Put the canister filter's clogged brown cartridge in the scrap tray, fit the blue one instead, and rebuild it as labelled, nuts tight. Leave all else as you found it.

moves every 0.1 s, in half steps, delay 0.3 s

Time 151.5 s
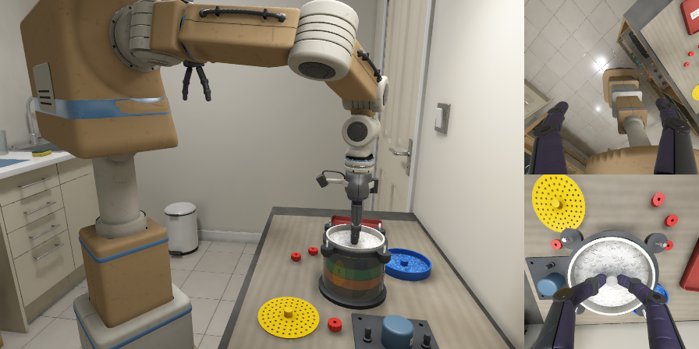C515 R550576420500600501523499597012t500485645i500514646e520481380 L444506533500600500567500426126t500575646i500426647e396432558

R411480527499486502500e501486498
R397496530499484502500e505486508
R395508531499484502500
R402522528499484502500
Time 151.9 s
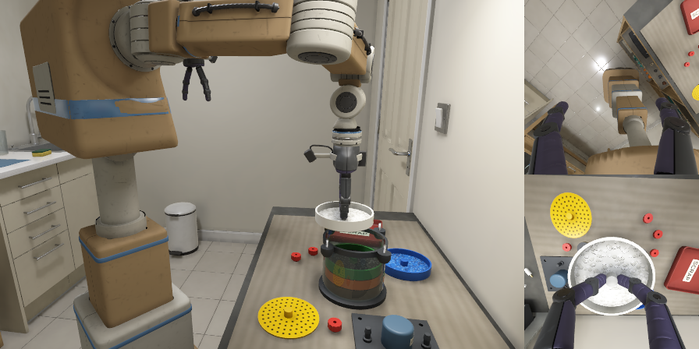C515 R539565423501600500515499599012t500485645i500514646e519478377 L444506533500600500567500426126t500575646i500426647e396432559

R416536524501484503500
R441556516501486503500
R462574510499486502500
R479592505500486500500
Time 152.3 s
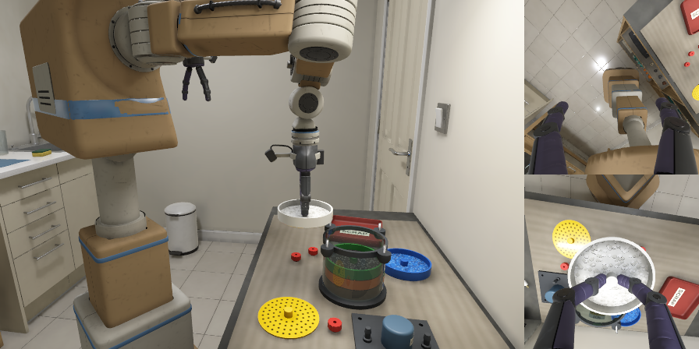C515 R518569430501600500503500600012t500485645i500514646e521480383 L443506533500600500567500426126t500575646i500426647e396433558

R490598503502484501500
R496588499502486501500
R498574499503488499500
R498562499501490498500
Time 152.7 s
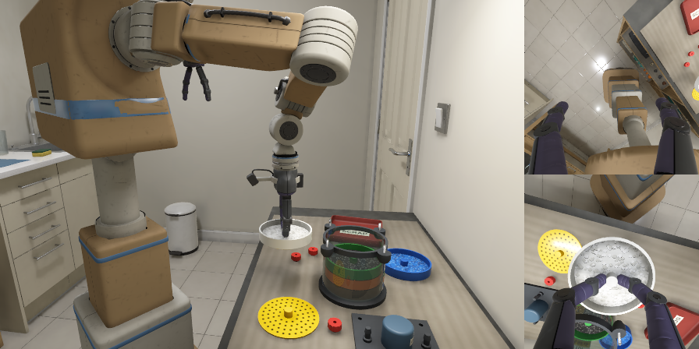C515 R512587432500600500492500600012t500485645i500514646e522490389 L444506533500600500567500426126t500575646i500426647e396433558

R498550499501494498500
R497536501
R497522501
R498510499
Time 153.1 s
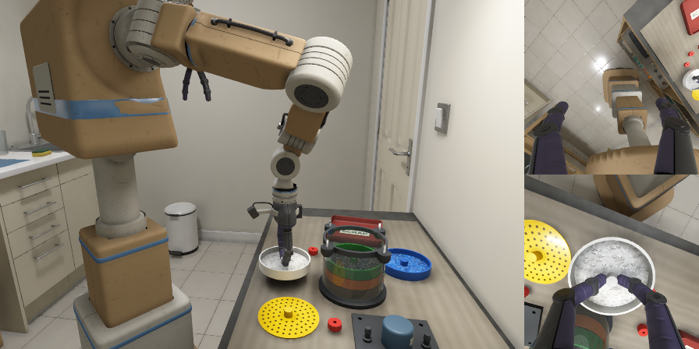C515 R512603431500600500484500599012t500485645i500514646e521498392 L443506533500600500567500426126t500575646i500426647e396433558

hold
hold
hold
R499496502500498500500
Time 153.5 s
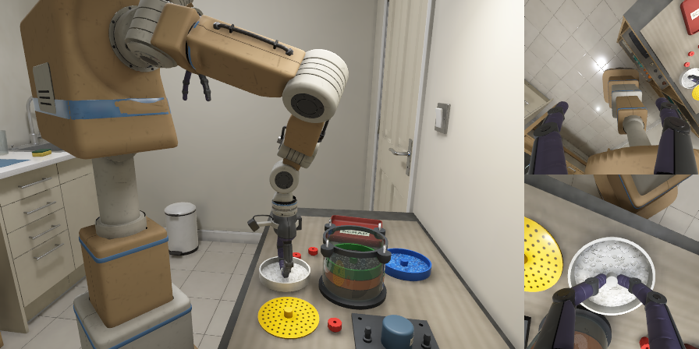C515 R511608431500600500484500599012t500485645i500514646e520500393 L444506533500600500567500426126t500575646i500426647e396433558

Rt500508497i500489496
Rt500503499i500496499
Rt500499500i500501500
Rt500497500i500503500
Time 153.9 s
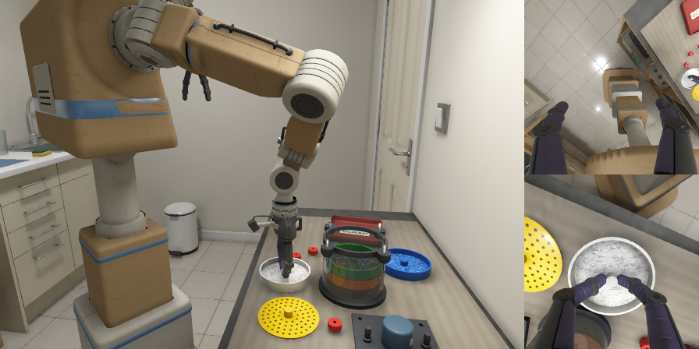C515 R512608432500600500483500598013t500485645i500514646e521500393 L444506533500600500567500426126t500575646i500426647e396433558

R496492500t500495500i500505500
R496472499500502500500t500492500i500507500
R498448499500506500500t500494500
R503428497500512500500t500497500
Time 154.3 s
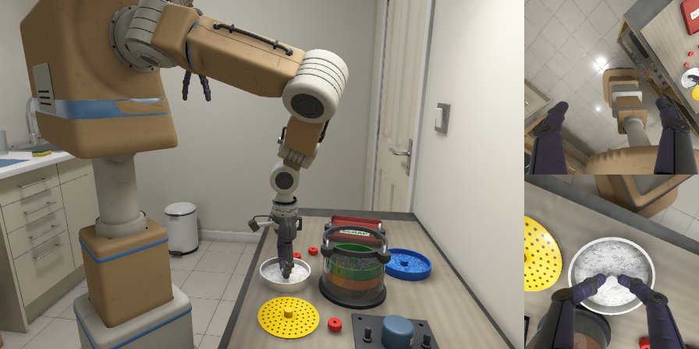C515 R512607432500600500483500598019t500482646i500517647e521500393 L444506533500600500567500426126t500575646i500426647e396433558

R510416495500516500500i500501500
R520418492500518500500e503454480
R529424490498518499500e503452480
R541432487497516501500e499462478
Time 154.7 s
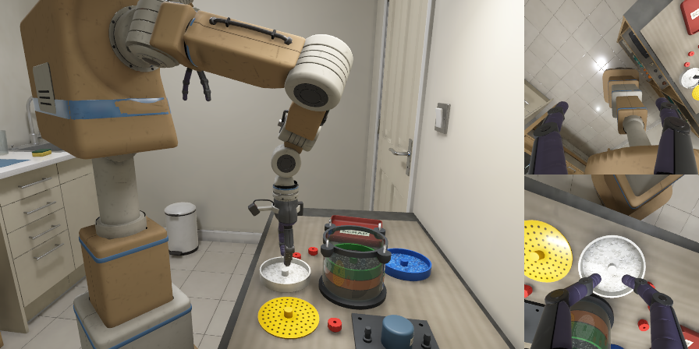C515 R513594431500600501490499600030t500476646i500523647e521492387 L443506533500600500567500426126t500575646i500426647e396433558

R549444484499516502500e496470477
R560452482500516500500e495474479
R568460478498518499500
R572468478498518499500
